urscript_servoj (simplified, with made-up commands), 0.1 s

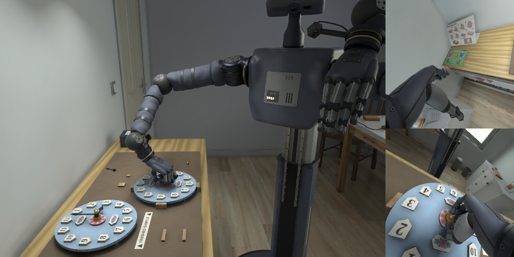R joints 67 66 -105 86 121 -69 -116, 364 -364 44, -7 -4 -100, -52 85 0, 11, tips 18 28 107, 17 64 108, 6 43 74, -10 40 66, -22 39 59. L joints 89 64 -55 122 76 -98 52, 476 269 455, 0 0 -100, -100 0 0, 96, tips 15 12 123, 21 -106 124, 4 -106 125, -12 -107 122, -28 -104 102. Torso joints 807. Base. Camera 1042 403 607, -71 -64 -30, -66 75 -2
right: servoj([1.1749, 1.1527, -1.8364, 1.4955, 2.1095, -1.2069, -2.0208])
right: rq_move(226)
right: set_thumb([0.018, 0.028, 0.107])
right: set_index([0.017, 0.064, 0.108])
right: set_middle([0.006, 0.043, 0.074])
right: set_ring([-0.010, 0.040, 0.066])
right: set_little([-0.022, 0.039, 0.059])
left: servoj([1.5478, 1.1093, -0.9530, 2.1227, 1.3321, -1.7178, 0.9061])
left: rq_move(0)
left: set_thumb([0.015, 0.012, 0.123])
left: set_index([0.021, -0.106, 0.124])
left: set_middle([0.004, -0.106, 0.125])
left: set_ring([-0.012, -0.107, 0.122])
left: set_little([-0.028, -0.104, 0.102])
set_torso([0.807])
set_base([0.000, 0.000, 0.0000])

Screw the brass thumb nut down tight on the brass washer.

right: servoj([1.1726, 1.1530, -1.8360, 1.4952, 2.1090, -1.2059, -2.0195])
right: rq_move(255)
right: set_thumb([0.018, 0.037, 0.103])
right: set_index([0.019, 0.055, 0.104])
right: set_middle([0.006, 0.043, 0.071])
right: set_ring([-0.010, 0.040, 0.063])
right: set_little([-0.021, 0.039, 0.057])
set_base([0.000, 0.000, -0.0004])
